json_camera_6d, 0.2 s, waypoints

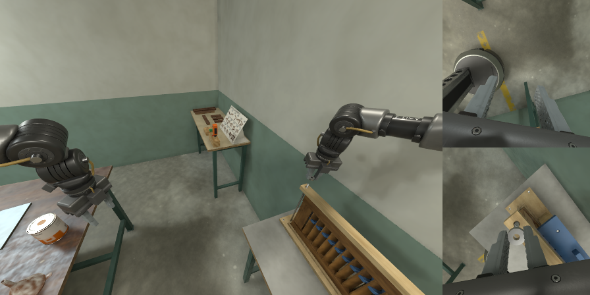R 395 125 639, 3 74 67, 99 9 -14, 22. L -393 216 487, 0 83 56, 23 -55 80, 54. Base. Camera 836, 0 -83 -56
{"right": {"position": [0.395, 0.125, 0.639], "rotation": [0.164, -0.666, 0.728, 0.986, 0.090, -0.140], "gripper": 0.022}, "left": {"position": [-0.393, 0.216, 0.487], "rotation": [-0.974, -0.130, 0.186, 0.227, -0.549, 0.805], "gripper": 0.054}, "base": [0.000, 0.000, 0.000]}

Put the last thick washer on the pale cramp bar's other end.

{"right": {"position": [0.394, 0.138, 0.649], "rotation": [0.164, -0.665, 0.728, 0.986, 0.090, -0.140], "gripper": 0.000}, "left": {"position": [-0.392, 0.216, 0.487], "rotation": [-0.974, -0.130, 0.186, 0.227, -0.548, 0.805], "gripper": 0.054}, "base": [0.000, 0.000, 0.000]}
